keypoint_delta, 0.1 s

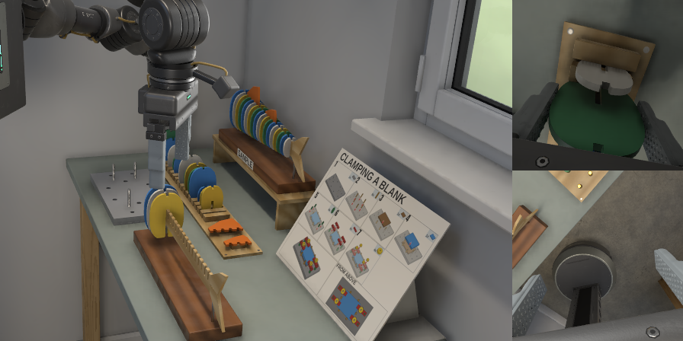R -99 393 995, 0 100 0, -19 0 -98, 110. L -211 777 2125, 0 100 0, 92 1 38, 77. Base. Camera 835, 2 37 93, 100 -7 0

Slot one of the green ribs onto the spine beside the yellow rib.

R500500500 L500488500493500498505500503 B500500500
